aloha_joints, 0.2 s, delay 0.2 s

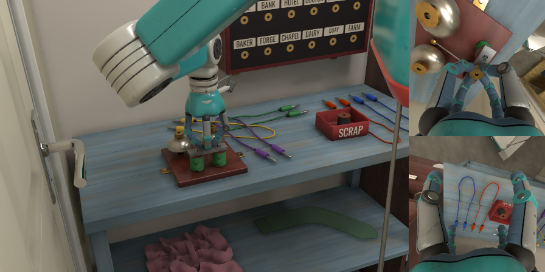R joints 58 -2 -43 57 40 -97 -37, 483 14 981, 0 0 -100, 0 100 0, 126, tips 0 -73 123, 72 0 123, 0 72 123, -72 0 123. L joints -17 52 -2 106 50 -83 115, 251 503 878, 0 -1 -100, 27 -96 1, 16, tips 0 14 122, 14 0 122, 0 -15 122, -15 0 122. Torso joints 619. Base. Camera -566 302 1324, 86 22 -45, 22 -97 -5
[-0.295, 0.913, -0.034, 1.855, 0.878, -1.443, 2.001, 0.12, 0.000, 0.014, 0.122, 0.014, 0.000, 0.122, 0.000, -0.015, 0.122, -0.015, 0.000, 0.122, 1.017, -0.028, -0.759, 1.003, 0.706, -1.692, -0.644, 1.00, 0.000, -0.073, 0.123, 0.072, 0.000, 0.123, 0.000, 0.072, 0.123, -0.072, 0.000, 0.123, 0.619, 0.000, 0.000, 0.000]

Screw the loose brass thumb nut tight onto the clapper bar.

[-0.293, 0.958, -0.073, 1.855, 0.905, -1.406, 1.794, 0.01, 0.000, -0.014, 0.102, -0.023, 0.000, 0.089, 0.000, 0.022, 0.090, 0.022, 0.000, 0.089, 1.017, -0.029, -0.759, 1.003, 0.706, -1.692, -0.643, 1.00, 0.000, -0.073, 0.123, 0.072, 0.000, 0.123, 0.000, 0.072, 0.123, -0.072, 0.000, 0.123, 0.619, 0.000, 0.000, 0.000]
